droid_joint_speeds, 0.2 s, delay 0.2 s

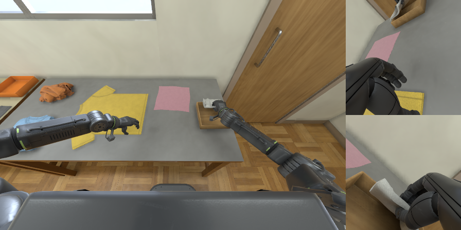R joints 25 45 -47 90 -8 -34 68, 606 -269 855, 44 0 -90, 90 0 44, 0, tips 13 36 102, 18 49 104, 4 49 104, -11 46 102, -23 47 91. L joints 65 70 -99 114 68 -27 -1, 429 227 873, 0 0 -100, -64 77 0, 49, tips 12 -9 104, 18 -71 105, 3 -70 105, -11 -71 102, -23 -73 92. Torso joints 786. Base. Head 0 54. Camera 126 0 1445, 58 0 -81, 0 -100 0

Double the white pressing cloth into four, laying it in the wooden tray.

[-0.07, 0.09, -0.04, 0.11, 0.13, -0.09, -0.04, 1.00, 0.000, 0.000, 0.000, 0.000, 0.000, 0.000, 0.000, 0.000, 0.000, 0.000, 0.000, 0.000, 0.000, 0.000, 0.000, 0.00, 0.00, 0.00, 0.00, 0.00, 0.00, 0.00, 0.39, 0.000, 0.000, 0.000, 0.000, 0.000, 0.000, 0.000, 0.000, 0.000, 0.000, 0.000, 0.000, 0.000, 0.000, 0.000, 0.000, 0.000, 0.000, 0.00, 0.00, 0.00]
